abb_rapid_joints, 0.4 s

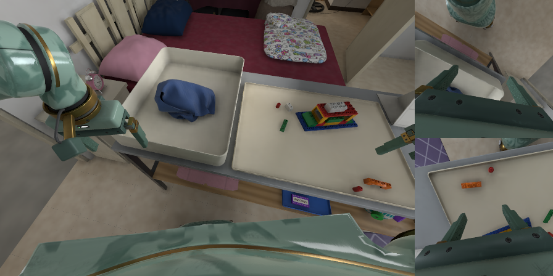R joints -29 61 54 113 125 -135 64, 302 -555 131, 1 1 -100, 24 97 1, 80. L joints 95 53 -76 138 137 -123 127, 357 193 195, 0 0 -100, 0 100 0, 110. Torso joints 254. Base. Camera 169 -6 512, 51 -4 -86, -8 -100 0
T_ROB_R: MoveAbsJ [-28.5,61.5,53.6,113.4,124.6,-135.4,64.3], vmax, fine, tool0;
T_ROB_R: g_MoveTo 79.5;
T_ROB_L: MoveAbsJ [95.4,52.8,-76.1,137.6,136.8,-122.5,127.0], vmax, fine, tool0;
T_ROB_L: g_MoveTo 110.0;
Set_torso [253.7];
Set_base [0.0,0.0,0.0];

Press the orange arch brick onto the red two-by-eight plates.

T_ROB_R: MoveAbsJ [-27.4,46.1,53.9,115.3,114.8,-138.5,61.3], vmax, fine, tool0;
T_ROB_L: MoveAbsJ [95.2,52.8,-76.2,137.5,136.5,-122.5,127.0], vmax, fine, tool0;
Set_torso [254.5];
Set_base [0.0,-0.1,0.0];
